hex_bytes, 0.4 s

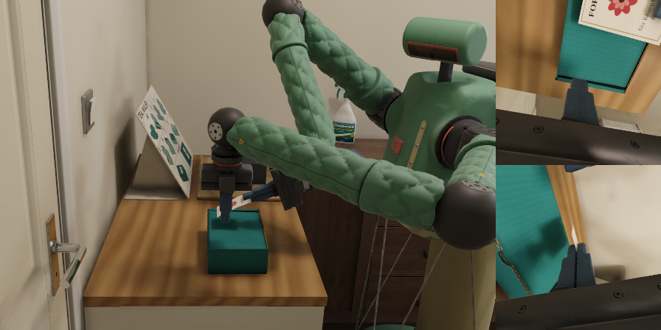R 22 511 1205, -92 38 -6, -38 -93 -3, 0. L -30 515 1099, 0 100 0, 100 0 7, 0. Camera 647, 1 33 94, 100 -4 0

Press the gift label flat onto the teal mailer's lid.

80279C8237F98107FFFFF8047FE800800800800FFD
